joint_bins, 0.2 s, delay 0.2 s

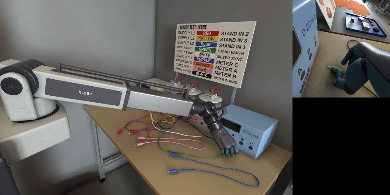R joints 37 75 262 -37 -57 108, 655 -557 26, 37 -13 -92, -50 -86 -8, 3, tips 18 32 104, 18 64 105, 6 36 86, -8 32 78, -18 32 70. Torso joints 702. Base. Camera -77 -676 557, 69 62 -38, 67 -74 1

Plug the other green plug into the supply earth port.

128 126 129 127 129 129 8 128 128 128 128 128 128 128 128 128 128 128 128 128 128 128 128 128 128 128
